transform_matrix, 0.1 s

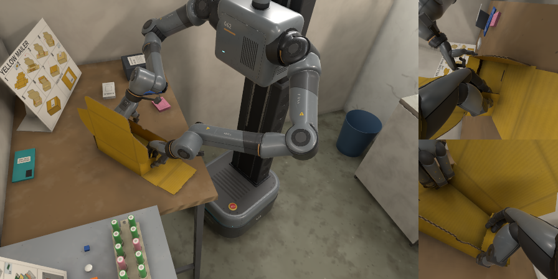R 528 -183 860, -6 -18 -98, 99 11 -8, 62, tips 16 6 123, 27 85 125, 6 85 124, -13 40 67. L 544 11 832, 48 -16 -86, 15 98 -10, 0, tips 16 -42 121, 24 -56 125, 6 -54 124, -13 -52 120. Base. Camera 909 672 1743, -49 -49 -72, -75 66 5
right matrix: -0.120 0.991 -0.063 0.528 0.978 0.108 -0.176 -0.183 -0.168 -0.083 -0.982 0.860; gripper: 0.062; thumb: 0.016 0.006 0.123; index: 0.027 0.085 0.125; middle: 0.006 0.085 0.124; ring: -0.013 0.040 0.067
left matrix: -0.862 0.150 0.484 0.544 0.081 0.984 -0.162 0.011 -0.500 -0.100 -0.860 0.832; gripper: 0.000; thumb: 0.016 -0.042 0.121; index: 0.024 -0.056 0.125; middle: 0.006 -0.054 0.124; ring: -0.013 -0.052 0.120
base: 0.000 0.000 0.000

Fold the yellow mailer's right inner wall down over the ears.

right matrix: -0.136 0.982 -0.131 0.529 0.976 0.111 -0.185 -0.184 -0.167 -0.153 -0.974 0.854; gripper: 0.059; thumb: 0.017 0.011 0.124; index: 0.028 0.085 0.125; middle: 0.006 0.087 0.125
left matrix: -0.866 0.149 0.477 0.545 0.084 0.984 -0.155 0.012 -0.493 -0.094 -0.865 0.825; thumb: 0.020 -0.066 0.110; index: 0.023 -0.036 0.117; middle: 0.006 -0.046 0.120; ring: -0.013 -0.050 0.119
